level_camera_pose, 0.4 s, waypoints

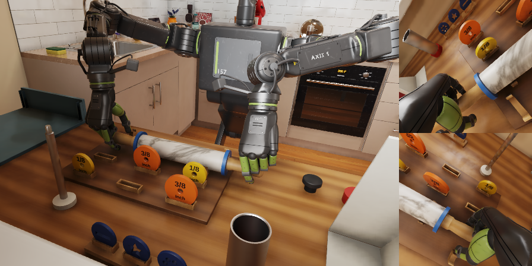R -193 338 647, 33 87 37, -32 47 -82, 25, tips 15 21 124, 15 78 125, 7 44 69, -10 41 60, -22 39 54. L 137 342 516, 22 95 20, 34 -27 90, 26, tips 15 -18 124, 15 -75 124, 7 -43 67, -10 -41 60, -22 -40 54. Camera 378, 2 44 90, 100 -4 0
R452585412533587537468547418025t500500500i500500500m500500500r500500500l500500500 L534585379522595520534473590026t500500500i500500500m500500500r500500500l500500500

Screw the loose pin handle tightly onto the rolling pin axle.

R452585411522597508464516408026t500497500i500496500m500500504r500499505l500500504 L534586380533580550529441575026t500500501i500500501m499500507r500501506l500500504
